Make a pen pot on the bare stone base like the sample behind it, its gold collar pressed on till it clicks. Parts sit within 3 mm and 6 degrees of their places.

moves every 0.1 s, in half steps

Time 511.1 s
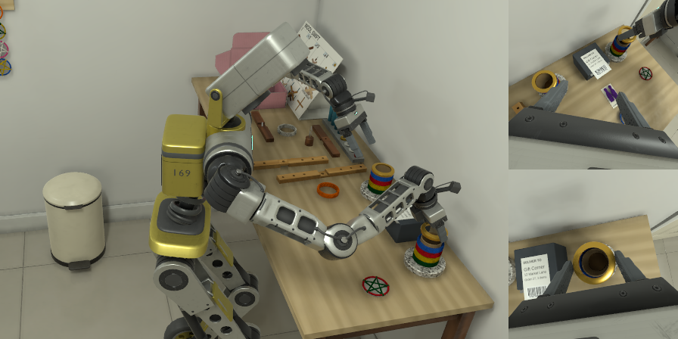C533 R652756583547587516531500405076e571731534 L606728641554577467447500415090e535697720

R501502498 L434510585
L444518573
L461526551
L479522527
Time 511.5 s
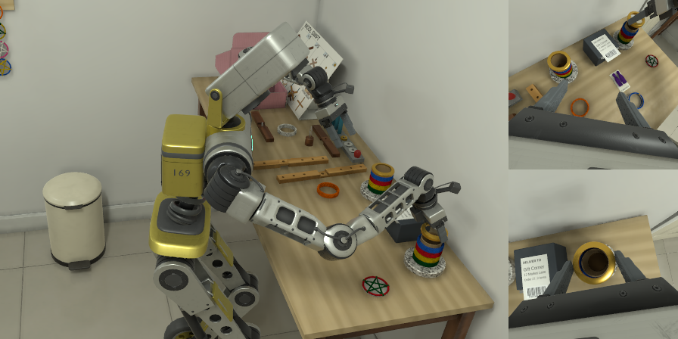C533 R652756582547587516531500405076e571732533 L593731658554577467447500415090e515701728

R501502498500502500500 L491512510
hold
hold
hold
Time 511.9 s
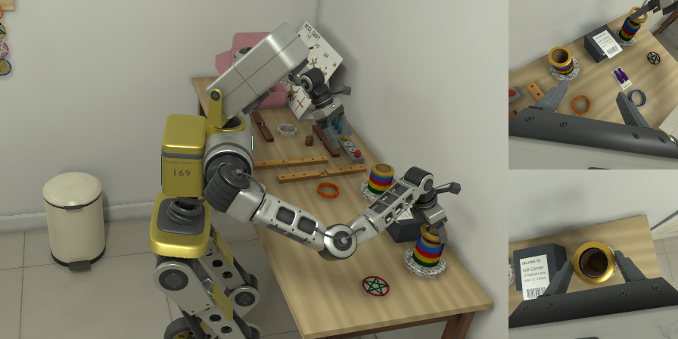C533 R652756582547587515530500405076e571732533 L592733659553578467447500415090e513702729

R498512499 L502500501
R498522499
R498528499
R498526499
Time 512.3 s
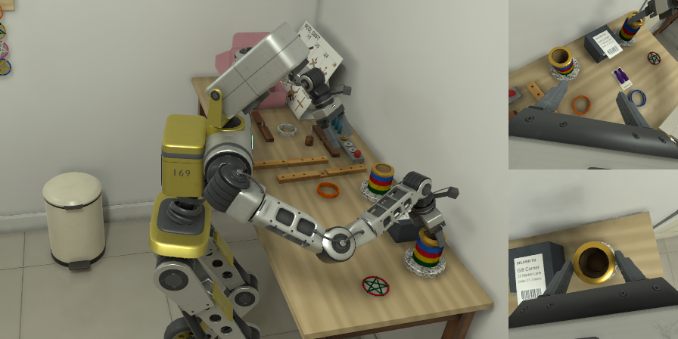C533 R652760582547587515530500405076e570733533 L592733659553578467447500415090e513702729

R500524500
R500522500
R500522500
R499528498
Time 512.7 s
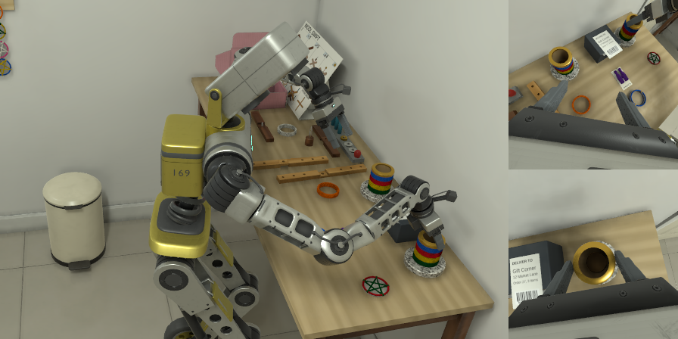C533 R652762582549586516531500405076e569735533 L592733659554578467447500415090e513702729

hold
R499528498
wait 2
R499516498
R499506498e501500509
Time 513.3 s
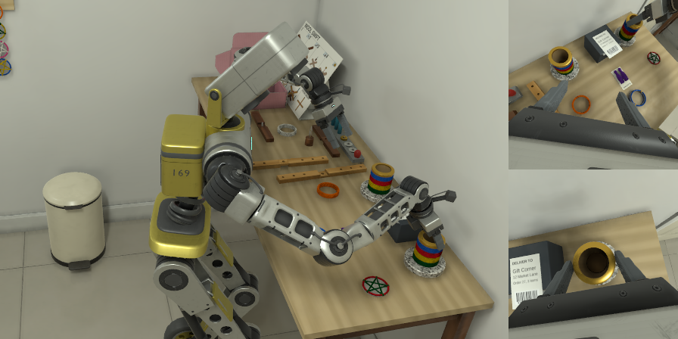C533 R652762582549586516531500405076e569735532 L592733659554578467447500415090e513702729

R499496498
R499488498
R501486498
hold
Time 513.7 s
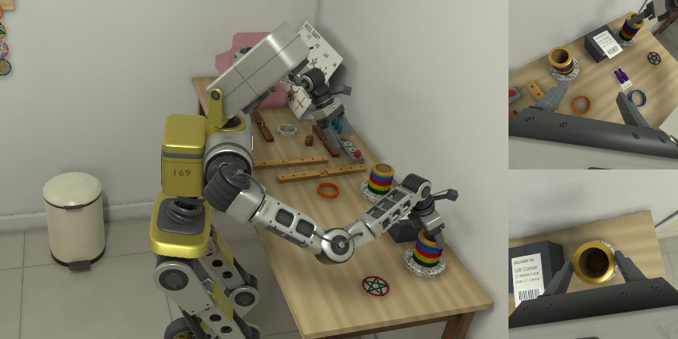C533 R652761582547587516531501405076e569735533 L592733659553578467447500415090e513702729

hold
hold
R500508500
R500514500
R500514500
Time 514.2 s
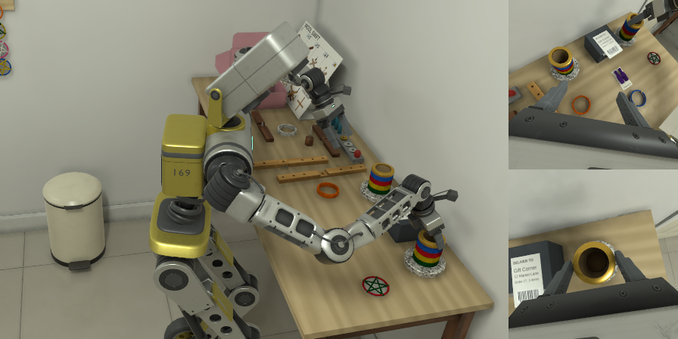C533 R652762582547587516530501405076e569735533 L592733659553578467447500415090e513702729

hold
hold
R499504498500500500514
hold
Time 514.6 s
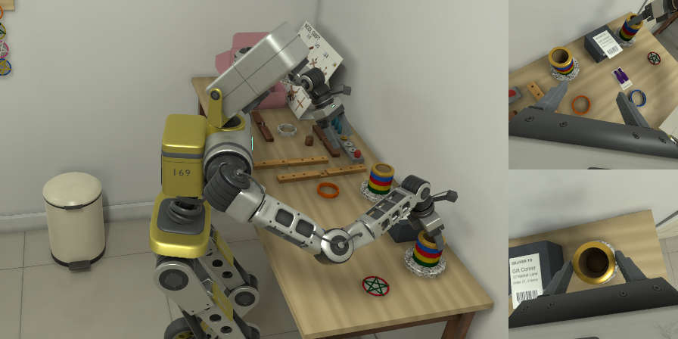C533 R651763582547587516530501405089e569735533 L592733659553578467447500415090e513702729

R500500500
hold
R499486502
R500462500
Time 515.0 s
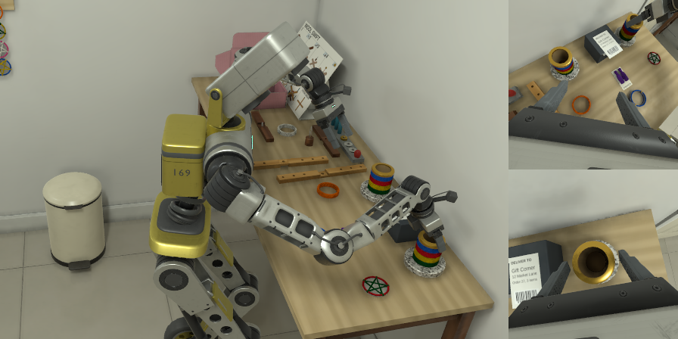C533 R651762582547587516530501405090e569735533 L592733659553578467447500415090e513702729

R485438495
R458430487
R432434477
R415448470e483514453
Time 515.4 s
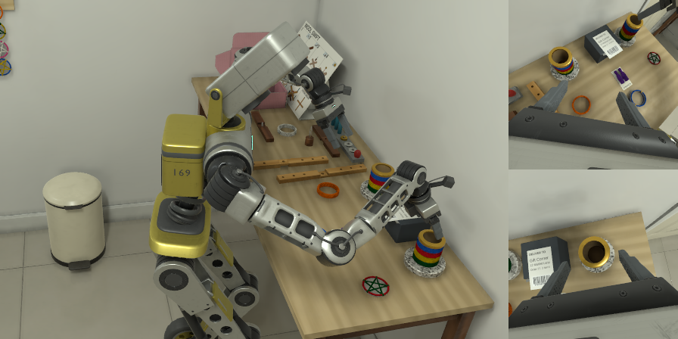C533 R644748579548586516530500405090e569733527 L592733659553578467447500415090e513702729

R407462469e478510443
R405476469e475500432
R416492472e475490432
R441516482e478498449
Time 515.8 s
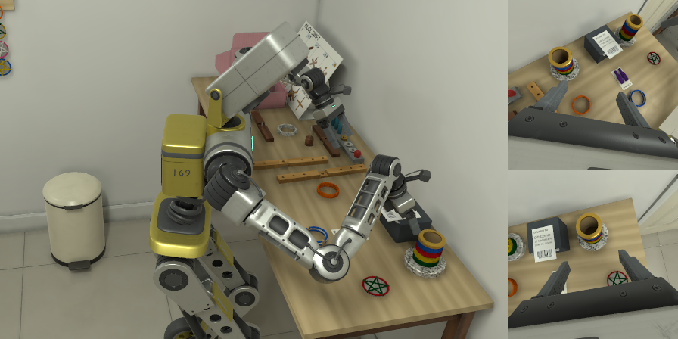C533 R625742573548586516530500405090e564733514 L592733659553578467447500415090e513702729

R469522491
R489516496
R496504499499500502500
hold
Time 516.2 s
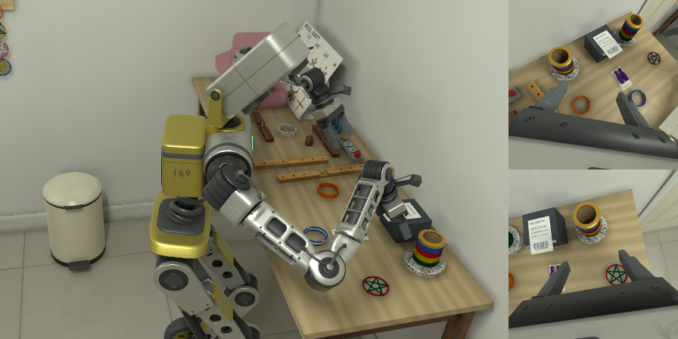C533 R621745572548586516530501405090e562734510 L592733659553578467447500415090e513702729

hold
hold
hold
hold
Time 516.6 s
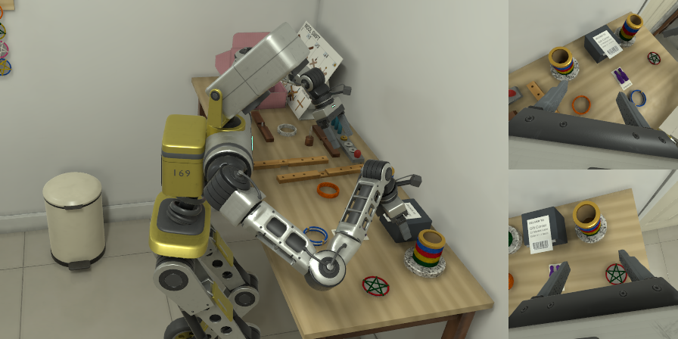C533 R621745572547587515530500405090e562734510 L592733659553578467447500415090e513702729

hold
hold
hold
hold
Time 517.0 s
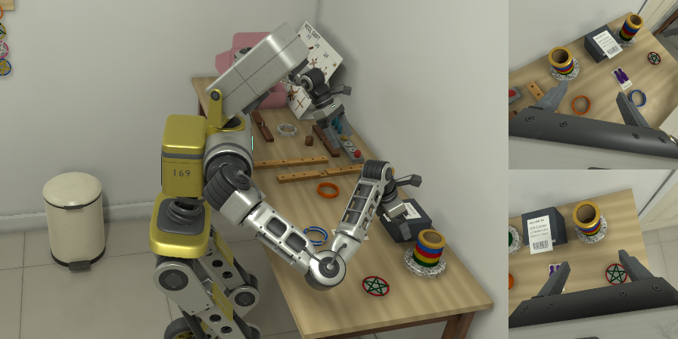C533 R621745572547587515530500405090e562734511 L592733659553578467447500415090e513702729

done
